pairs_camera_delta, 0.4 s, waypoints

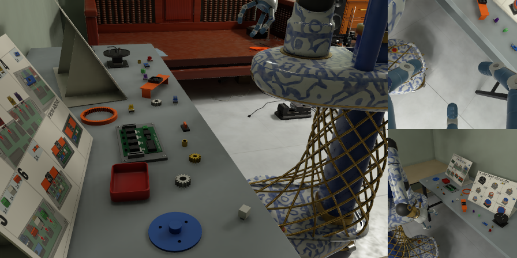R 221 -388 1293, -52 85 1, -58 -37 73, 91, tips 0 -58 147, 44 25 147, -44 25 147. Base. Camera 427, 3 -89 -46

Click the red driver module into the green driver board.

position x=-52 y=-20 z=+56 rotation rx=+25.8 ry=+0.1 rz=-17.5 grip=-32 thumb thumb_x=+0 thumb_y=+13 thumb_z=+0 index index_x=-17 index_y=-10 index_z=+0 middle middle_x=+17 middle_y=-10 middle_z=+0
